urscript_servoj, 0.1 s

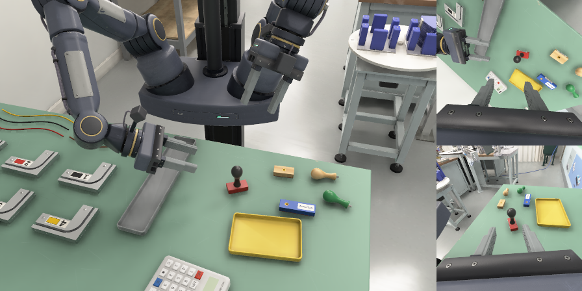R joints -2 51 6 86 45 62 58, 491 44 106, -20 88 -44, 98 22 -1, 49. L joints 14 -4 17 116 2 42 18, 424 189 223, 43 -33 -84, -26 84 -47, 56. Torso joints 447. Camera 1052 233 658, -73 -16 -66, -18 98 -5
servoj([-0.0319, 0.8860, 0.1082, 1.4971, 0.7911, 1.0871, 1.0100]) # right
rq_move(141) # right
servoj([0.2512, -0.0737, 0.2886, 2.0239, 0.0435, 0.7370, 0.3155]) # left
rq_move(125) # left
set_torso([0.447])

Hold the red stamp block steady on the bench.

servoj([-0.0923, 1.0187, 0.0960, 1.3561, 0.7218, 1.1269, 1.0215]) # right
servoj([0.1966, 0.0826, 0.3414, 1.9288, -0.1685, 0.8122, 0.1919]) # left
rq_move(139) # left
